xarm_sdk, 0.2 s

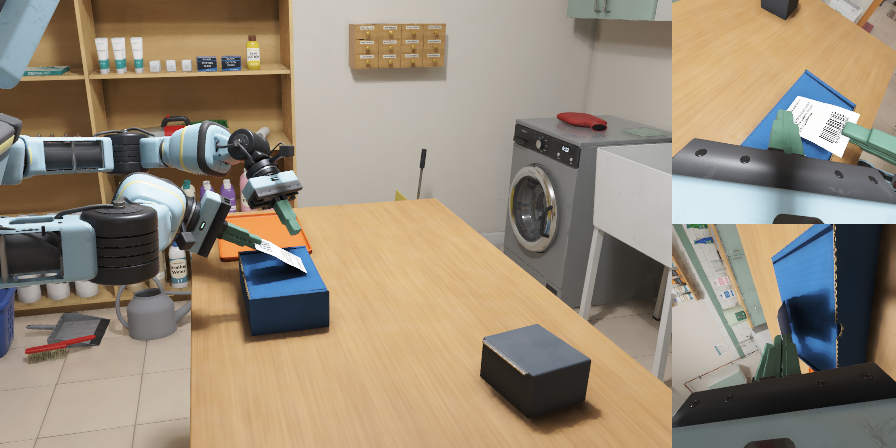R 573 124 140, 89 3 -46, -46 -2 -89, 0. L 657 176 143, 36 -66 -67, -87 -49 2, 0. Base. Camera 511 -980 573, 19 92 -34, 98 -20 0
right.set_servo_cartesian([573.0, 123.8, 140.0, -117.7, 0.0, -87.9])
right.set_gripper_position(1)
left.set_servo_cartesian([657.2, 175.5, 143.2, 178.7, -48.2, -59.7])
left.set_gripper_position(0)
base.move(0.0, 0.0, 0.0)

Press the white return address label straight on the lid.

right.set_servo_cartesian([570.9, 123.1, 121.0, -117.7, 0.1, -87.8])
right.set_gripper_position(0)
left.set_servo_cartesian([657.1, 145.2, 122.2, 178.7, -48.2, -59.7])
